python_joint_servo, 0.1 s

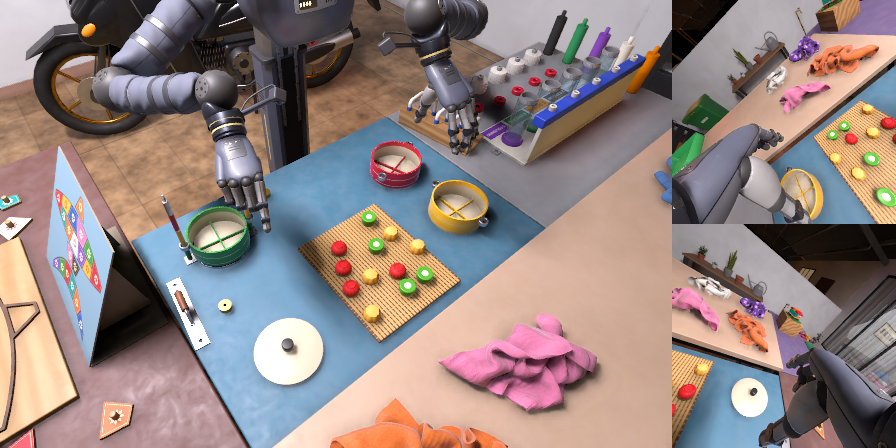R joints 17 61 -11 116 30 -66 49, 565 -400 260, 32 -2 -95, 91 -27 32, 67, tips 15 -8 124, 15 103 124, 6 44 74, -10 39 67, -21 39 61. L joints 71 11 -62 90 35 -97 61, 601 -13 294, 0 0 -100, -100 0 0, 96, tips 15 12 123, 21 -106 124, 4 -106 125, -13 -107 122, -28 -104 102. Torso joints 720. Base. Camera 1054 -574 818, -53 37 -76, 56 83 1
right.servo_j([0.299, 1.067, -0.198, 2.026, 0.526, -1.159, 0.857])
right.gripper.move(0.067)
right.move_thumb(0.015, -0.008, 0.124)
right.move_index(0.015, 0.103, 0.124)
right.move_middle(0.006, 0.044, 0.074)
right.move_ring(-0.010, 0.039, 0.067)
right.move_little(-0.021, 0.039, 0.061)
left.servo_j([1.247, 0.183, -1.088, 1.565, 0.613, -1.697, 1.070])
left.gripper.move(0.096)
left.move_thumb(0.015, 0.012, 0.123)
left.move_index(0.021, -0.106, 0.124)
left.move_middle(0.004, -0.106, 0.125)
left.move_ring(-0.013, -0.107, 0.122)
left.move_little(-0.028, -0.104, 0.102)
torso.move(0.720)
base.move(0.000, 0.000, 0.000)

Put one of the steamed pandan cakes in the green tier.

right.servo_j([0.388, 1.018, -0.287, 1.984, 0.528, -1.163, 0.769])
right.gripper.move(0.048)
right.move_thumb(0.015, 0.006, 0.125)
right.move_index(0.015, 0.091, 0.125)
right.move_ring(-0.010, 0.040, 0.066)
right.move_little(-0.021, 0.039, 0.060)
left.servo_j([1.247, 0.184, -1.088, 1.564, 0.614, -1.696, 1.069])
